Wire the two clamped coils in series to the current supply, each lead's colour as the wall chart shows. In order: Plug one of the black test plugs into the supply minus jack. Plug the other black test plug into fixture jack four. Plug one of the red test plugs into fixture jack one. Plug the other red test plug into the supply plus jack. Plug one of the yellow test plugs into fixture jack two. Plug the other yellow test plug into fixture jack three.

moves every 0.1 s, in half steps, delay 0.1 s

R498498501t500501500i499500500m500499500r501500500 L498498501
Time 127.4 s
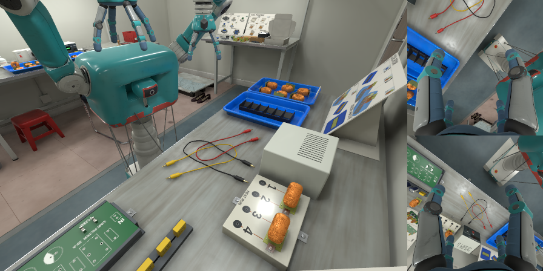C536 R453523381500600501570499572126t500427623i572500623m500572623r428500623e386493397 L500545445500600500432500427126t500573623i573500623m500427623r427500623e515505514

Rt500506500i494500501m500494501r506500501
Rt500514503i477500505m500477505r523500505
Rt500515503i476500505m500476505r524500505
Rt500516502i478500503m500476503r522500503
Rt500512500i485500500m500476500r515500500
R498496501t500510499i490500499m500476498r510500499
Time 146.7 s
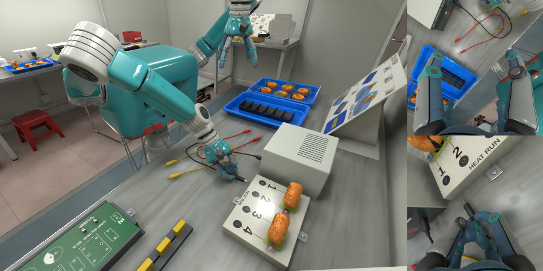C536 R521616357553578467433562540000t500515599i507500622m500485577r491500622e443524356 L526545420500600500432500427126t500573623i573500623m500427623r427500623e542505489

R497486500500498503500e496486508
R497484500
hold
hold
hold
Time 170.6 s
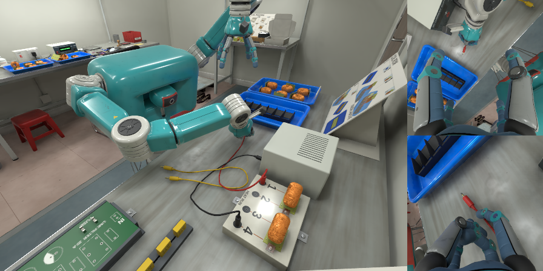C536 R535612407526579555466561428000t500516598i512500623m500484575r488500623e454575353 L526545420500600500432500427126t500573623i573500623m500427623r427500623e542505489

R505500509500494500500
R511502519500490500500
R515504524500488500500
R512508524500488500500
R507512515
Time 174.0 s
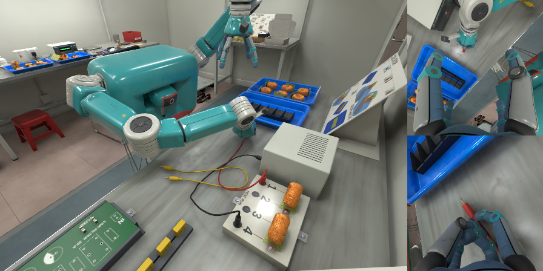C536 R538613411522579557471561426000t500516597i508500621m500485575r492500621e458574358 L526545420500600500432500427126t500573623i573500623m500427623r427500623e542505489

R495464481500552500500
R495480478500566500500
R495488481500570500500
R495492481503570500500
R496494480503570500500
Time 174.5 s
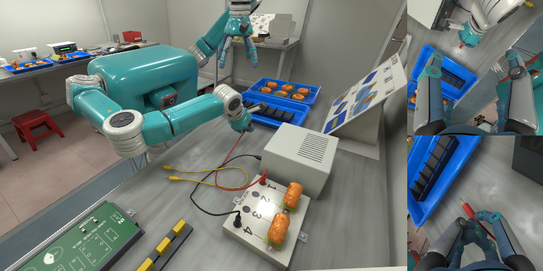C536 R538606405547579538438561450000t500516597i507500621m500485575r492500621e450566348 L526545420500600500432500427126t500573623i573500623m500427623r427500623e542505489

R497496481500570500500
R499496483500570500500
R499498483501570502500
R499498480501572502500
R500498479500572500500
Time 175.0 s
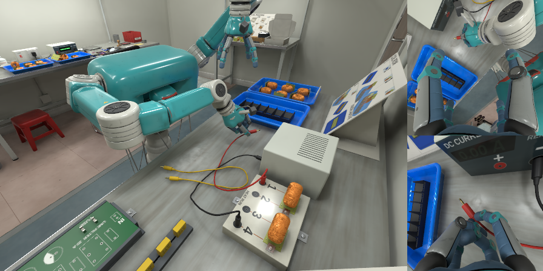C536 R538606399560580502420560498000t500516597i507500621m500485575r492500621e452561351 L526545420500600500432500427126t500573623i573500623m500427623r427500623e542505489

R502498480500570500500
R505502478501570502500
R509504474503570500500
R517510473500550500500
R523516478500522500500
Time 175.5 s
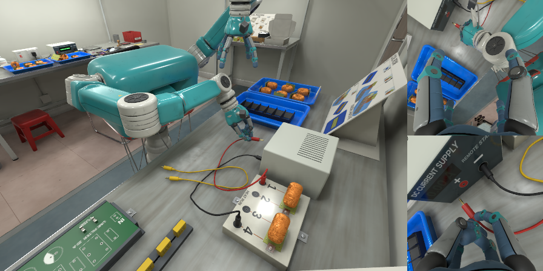C536 R539607391549580466435560546000t500516597i507500621m500485575r492500621e461561361 L526545420500600500432500427126t500573623i573500623m500427623r427500623e542505489

R517514486500506500500
hold
R500498500
hold
hold
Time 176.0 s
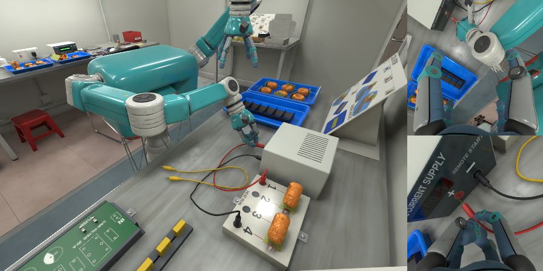C536 R542610388547580463437560550000t500516598i507500621m500484575r492500621e462562362 L526545420500600500432500427126t500573623i573500623m500427623r427500623e542505489

R503498497504500505500
R508500494509500511500
R509500492509498511500
R508498494
R505498496
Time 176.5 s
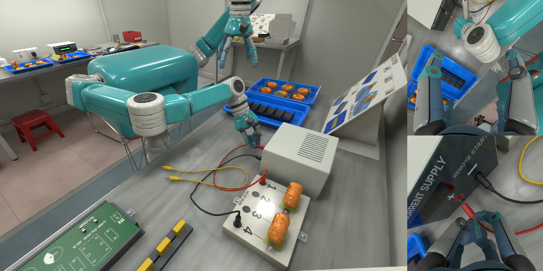C536 R544610387542585467433553552000t500516597i507500621m500485575r492500621e462562363 L526545420500600500432500427126t500573623i573500623m500427623r427500623e542505489

R505498496
hold
R502496499498502501500
hold
hold
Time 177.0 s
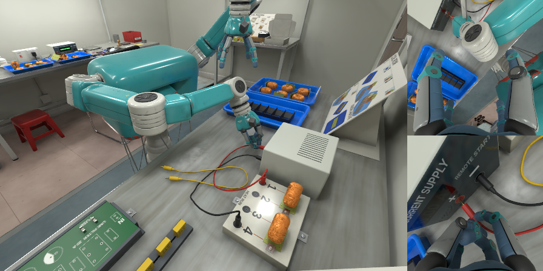C536 R545610387541585467433553552000t500516597i507500621m500485575r492500621e463562364 L526545420500600500432500427126t500573623i573500623m500427623r427500623e542505489

R499496498
R496496501
R495496504
R494498505
R494502505501494502500
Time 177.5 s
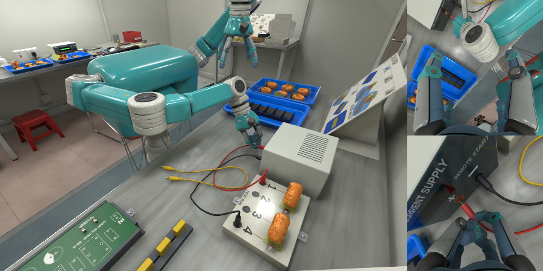C536 R544610387541585467433553552000t500516597i507500621m500485575r492500621e463562363 L526545420500600500432500427126t500573623i573500623m500427623r427500623e542505489

R495506504503492503500
R498504501501494502500
hold
hold
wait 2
R500498500
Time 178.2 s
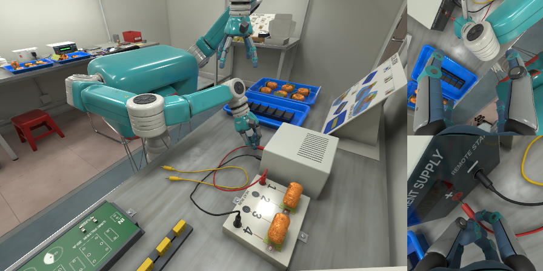C536 R544612387541586469430552550000t500516597i507500621m500485575r492500621e462563363 L526545420500600500432500427126t500573623i573500623m500427623r427500623e542505489

R502498499
R505498496
R505498496
R505496496
hold
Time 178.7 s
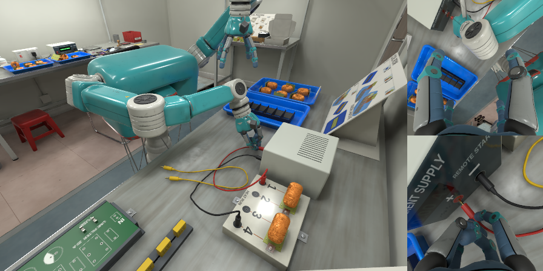C536 R545612386541586469430551550000t500516597i507500621m500485575r492500621e462563363 L526545420500600500432500427126t500573623i573500623m500427623r427500623e542505489

R501496502
hold
hold
R500496500
R500494500
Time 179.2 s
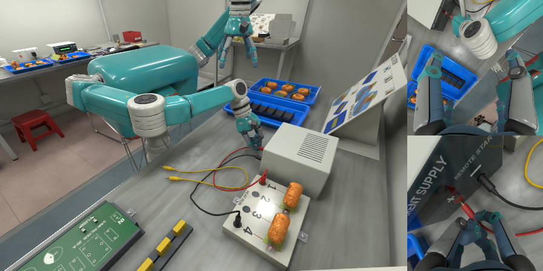C536 R545612386541586469430551550000t500516598i507500621m500485575r492500621e462563363 L526545420500600500432500427126t500573623i573500623m500427623r427500623e542505489

R500492500
R500490500
hold
R500494500
hold
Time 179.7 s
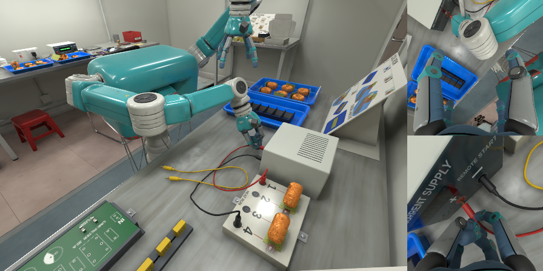C536 R545611386541586469430552550000t500516598i507500621m500484575r492500621e462563363 L526545420500600500432500427126t500573623i573500623m500427623r427500623e542505489

hold
hold
R506496495
R514496491
R518496487
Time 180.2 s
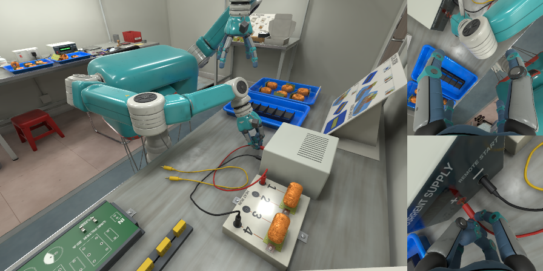C536 R547610385541586469430551550000t500516597i507500621m500485575r492500621e463562364 L526545420500600500432500427126t500573623i573500623m500427623r427500623e542505489

R520498486
R518496485
R520498483
hold
hold
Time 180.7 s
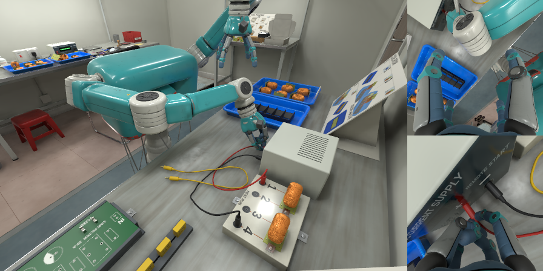C536 R548610384541586470430551550000t500516598i508500621m500485575r492500621e464563365 L526544420500600500432500427126t500573623i573500623m500427623r427500623e542505489

R503498495
R497498500
R496498501
hold
hold
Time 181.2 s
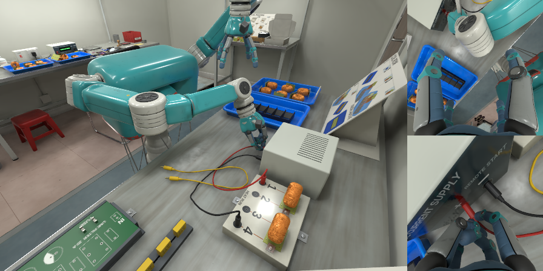C536 R548610384542586469430552550000t500516597i507500621m500485575r492500621e463562364 L526545420500600500432500427126t500573623i573500623m500427623r427500623e542505489

hold
Ri509500499r492500499
Rr490500499
Ri510500499
Ri505500501r494500501
Ri499500502r501500502
Ri496500502r505500502
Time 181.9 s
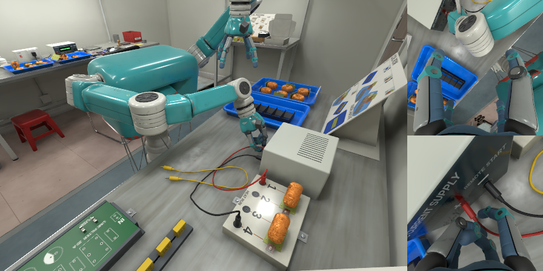C536 R548610384541586469430552550000t500516597i516500620m500485575r483500620e463563364 L526545420500600500432500427126t500573623i573500623m500427623r427500623e542505489

Ri496500502
Rr504500501
Ri498500501
hold
hold
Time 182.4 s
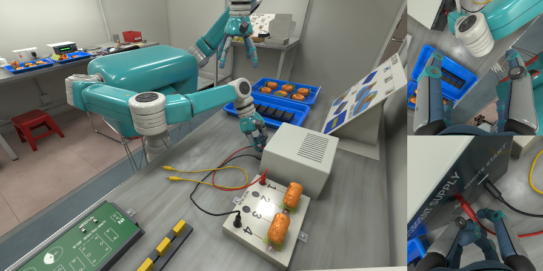C536 R548610384541586469430552550000t500516597i512500623m500485575r488500623e463563364 L526545420500600500432500427126t500573623i573500623m500427623r427500623e542505489

hold
R494488505 L509492529
R488478507 L518488558
R484472509498494504500 L526482580
R477470504496482511500 L528482586
R461470491492456525500 L527482585e513510581
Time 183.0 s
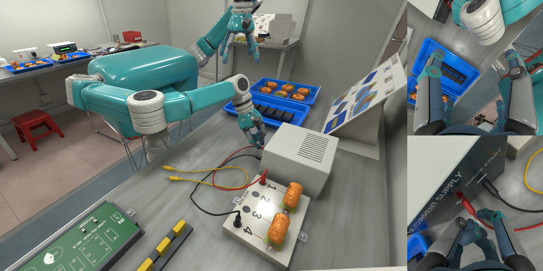C536 R545606385541586470427550547000t500516597i512500623m500484574r488500623e462559362 L531542432500600500432500427126t500573623i573500623m500427623r427500623e546506503

R446472483490430537500 L525484576e508510572
R441474476491418542500 L518488558
R444478477492414540500 L511490538
R447482477492412538500 L505494519
R445482475496412535500
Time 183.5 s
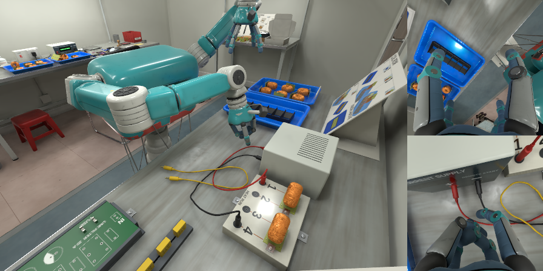C536 R531601381525596486404522484000t500516597i512500623m500484575r488500623e454554353 L536540448500600500432500427126t500573623i573500623m500427623r427500623e548509516

R445482475500412534500
R445486475501410533500
R447490474504410530500
R448490473509410529500
R448494473513410528500
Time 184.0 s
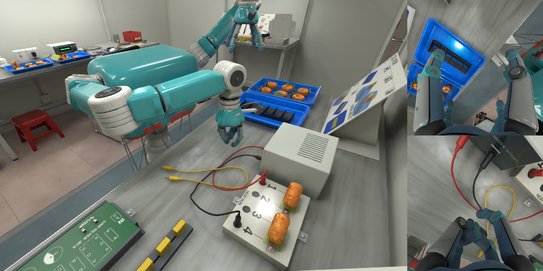C536 R516597374501600499445500417000t500516597i512500623m500484574r488500623e448553348 L536540448500600500432500427126t500573623i573500623m500427623r427500623e548509516

R447496471518410527500e487484490
R449500470519410526500e485466494 Le500500500
R450502469523410525500e487462500
R449508467528412527500e488468502
R450510466531414524500e500472506
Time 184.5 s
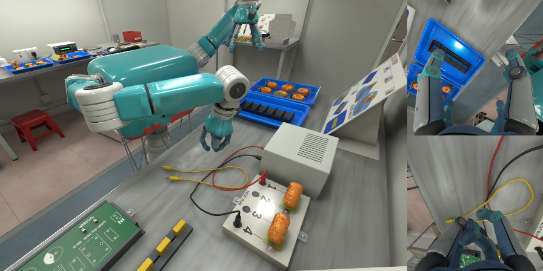C536 R502598366473596508523515404000t500516597i512500623m500484574r488500623e445546347 L536540448500600500432500427126t500573623i573500623m500427623r427500623e548509516

R453512466535414523500e501480507
R452520467539416525500e506486510
R456530466543418524500e509502508
R461540470544424521500e510530499
R472546479538440515500
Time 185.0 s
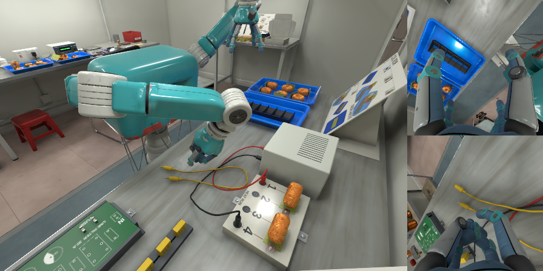C536 R489604356447584510574552457000t500516597i512500623m500484574r488500623e446546348 L536540448500600500432500427126t500573623i573500623m500427623r427500623e548509516

R486542486529458510500
R493524495515478506500
R497506500
hold
hold
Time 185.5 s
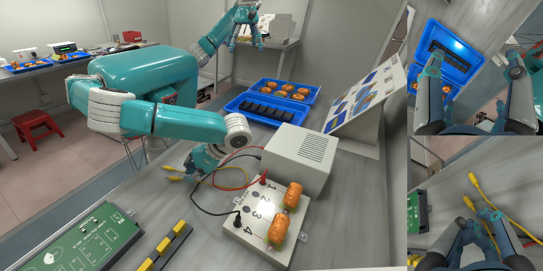C536 R486611354439578509577562487000t500516597i512500623m500484574r488500623e448551348 L536540448500600500432500427126t500573623i573500623m500427623r427500623e548509516

hold
hold
L498496504
L498494504
hold
R498496501
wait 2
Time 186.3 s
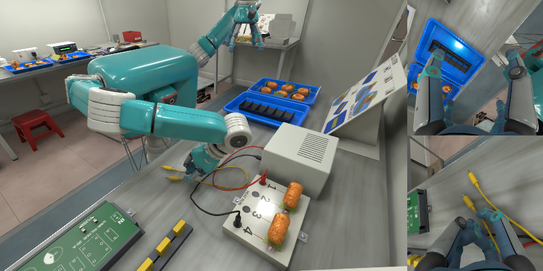C536 R486611354439579509577562487000t500516598i512500623m500484574r488500623e448551348 L536539449500600500432500427126t500573623i573500623m500427623r427500623e548509516

R488500502502498499500
R477504504502496499500
R473508505500496500500
R477512504499496498500
R484516503 L498498501
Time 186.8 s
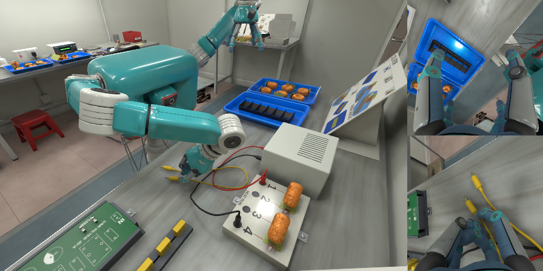C536 R481613354439579508578561489000t500516597i512500623m500484574r488500623e444551344 L536539449500600500432500427126t500573623i573500623m500427623r427500623e548509516

R491516502500500500500
R496514501
R498512501
hold
Ri501500501
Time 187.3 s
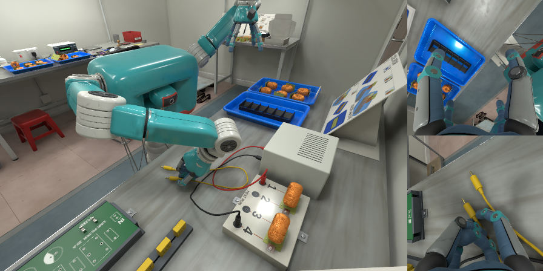C536 R480616355439579508578561489000t500516597i511500623m500484574r488500623e443552344 L536539449500600500432500427126t500573623i573500623m500427623r427500623e548508516

Ri502500501r501500501
Ri503500502
Ri492500498r509500499
R498510501i481500488r519500488
hold
Ri487500491r513500491
Rr513501492
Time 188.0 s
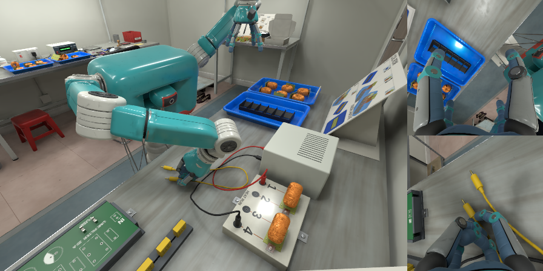C536 R480616354439579507578562489000t500516598i507500621m500484574r491500621e443552344 L536539449500600500432500427126t500573623i573500623m500427623r427500623e548509516

Rr512501493
Ri488500493r512501494
Rr511501493
Rr511501494
Rr510502495
Ri489500493r510502495
Rr509502495
Rr509502496
R498506501r508502497
R498498501i490500494r508503497
R500486500500500497500r507503497
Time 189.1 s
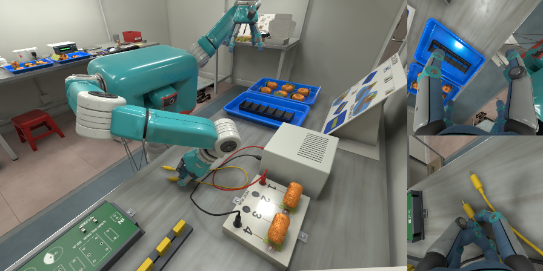C536 R480616354439579507578561489000t500516597i507500621m500484574r491500622e443552344 L536539449500600500432500427126t500573623i573500623m500427623r427500623e548509516

R504462499498500486500i489500493r508503496
R513438497497500471500i488500492r509503495e464448488
R527434485494498453500r509503495
R538440471494498440500i488499492r509503495
R546446459493498433500i488499492r510503495
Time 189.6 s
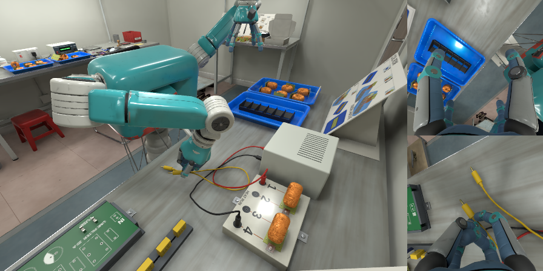C536 R486604351468595504594532488000t500516597i506500621m500485575r491500622e432541340 L536539449500600500432500427126t500573623i573500623m500427623r427500623e548509516

R549454456493498433500i487499492r510504495
R552460456493498433500i487499492r510504495
R555466459493498433500
R563472466493498430500e442508481
R571476472495498431500
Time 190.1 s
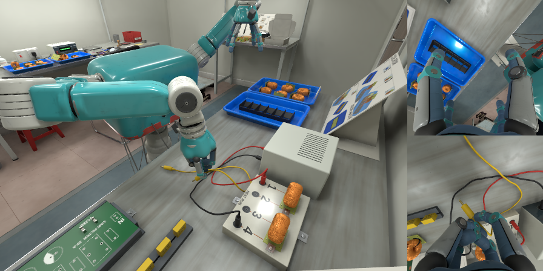C536 R503594339531595497595469490000t500516597i506500621m500485574r490500622e414540334 L536539448500600500432500427126t500573623i573500623m500427623r427500623e548508516

R575484484494498437500
R582494491495500441500
R584502494495500444500
R581510497497500450500
R562514500497498466500
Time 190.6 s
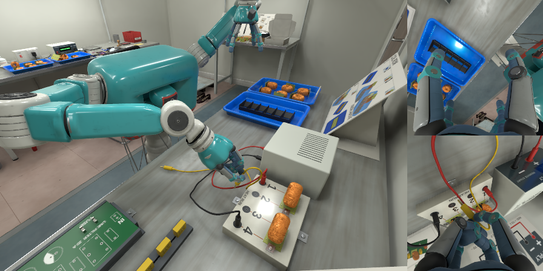C536 R526593335574567493566425492000t500516597i505500620m500485574r490500622e414550331 L536539448500600500432500427126t500573623i573500623m500427623r427500623e548508516

R541516499499498483500
R518508500499500493500
hold
hold
hold
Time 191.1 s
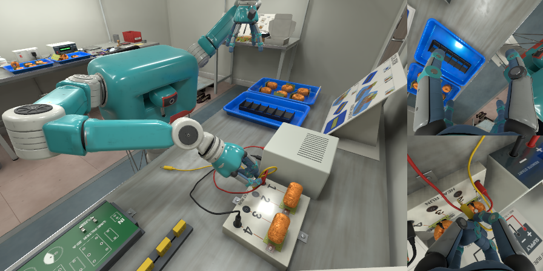C536 R531596335579560493560420493000t500516597i505500620m500485574r490500623e417554331 L536539448500600500432500427126t500573623i573500623m500427623r427500623e548508516

R504502499499500493500
R507504499498500486500
R507506502498500486500
R507504502498500488500
R504502502499500493500
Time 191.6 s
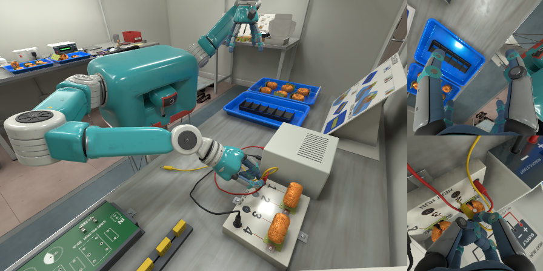C536 R533597335585552492552415494000t500516597i505500620m500484574r490500623e417558330 L536539448500600500432500427126t500573623i573500623m500427623r427500623e548508516

hold
hold
hold
R498500501
R498506501
R497508503
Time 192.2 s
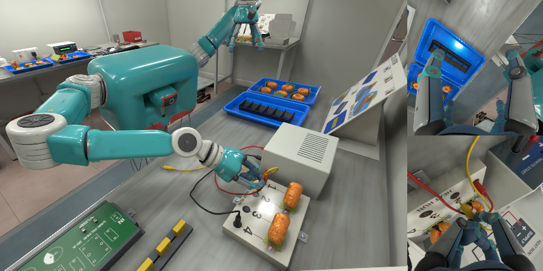C536 R533598335585552492551414494000t500516597i505500620m500485574r490500623e417559330 L536539448500600500432500427126t500573623i573500623m500427623r427500623e548508516

R498506501
R498504501
R500504503
R498504501
hold
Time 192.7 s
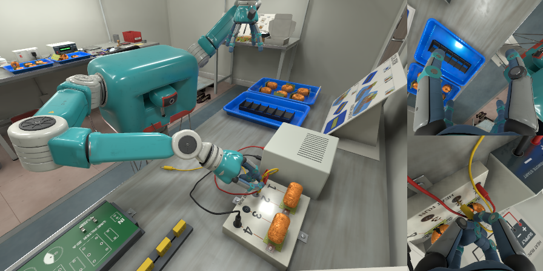C536 R533599335586551492551414495000t500516597i505500620m500484574r490500623e417561330 L536539449500600500432500427126t500573623i573500623m500427623r427500623e548508516

hold
R499500498
R497496500
R498492501
R498490501502500499500
